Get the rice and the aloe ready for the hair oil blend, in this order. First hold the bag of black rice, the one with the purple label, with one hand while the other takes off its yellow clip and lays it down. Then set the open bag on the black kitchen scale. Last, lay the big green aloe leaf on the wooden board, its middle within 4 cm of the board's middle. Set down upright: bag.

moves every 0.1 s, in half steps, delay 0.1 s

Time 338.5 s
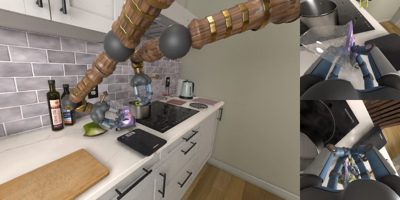C514 R497552448522596482441498419003t500491673i511500671m505514675r485495675e524476365 L459577441579545542561434457028t500517678i509497676m500469678r462502678e476480371

R529510459508534497500
R526518467508534497500
R521528476508532497500 Lm500512495
R514534483508532499500
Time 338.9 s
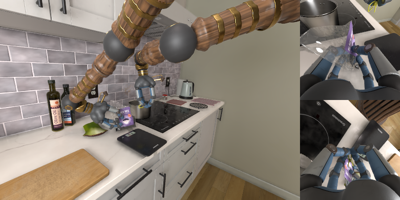C514 R502555440519597484423504436002t500492672i510500671m504513674r486495675e524479353 L459577441579545542561434457028t500517678i509497676m500469678r462502678e476480371

R507542489508532499500
R507548493508532497500
R504552496508532497500m496476483
R504552498508534499500
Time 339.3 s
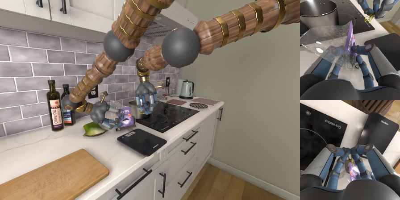C514 R503565438517598486410509458002t500492672i510500671m504513674r486495675e525483349 L459577441579545542561434457028t500517678i509497676m500469677r462502678e476480371

R504552498510534499500
R504552498510530499500e511526505
R502550498508524501500e513526510
R504552500506518501500
